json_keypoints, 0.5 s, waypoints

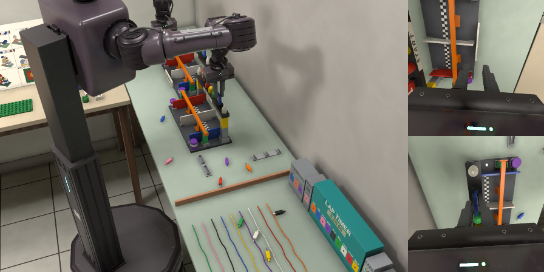R 449 -167 980, 0 -1 -100, -93 37 0, 14. L 550 308 972, 0 0 -100, -92 38 0, 25. Base. Camera -514 -1220 1963, 49 59 -64, 75 -66 -3
{"right": {"points": [448.8, -165.9, 1100.0, 464.6, -172.9, 980.0, 432.7, -160.2, 979.9]}, "left": {"points": [550.3, 308.4, 1091.6, 529.3, 317.1, 971.6, 570.8, 299.7, 971.5]}, "base": [0.0, 0.0, 0.000]}

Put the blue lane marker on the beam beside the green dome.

{"right": {"points": [449.1, -168.5, 1118.0, 464.5, -174.6, 998.0, 432.8, -161.8, 998.1]}, "left": {"points": [550.0, 308.6, 1091.4, 529.0, 317.0, 971.4, 570.7, 300.2, 971.3]}, "base": [0.6, 0.3, 0.000]}
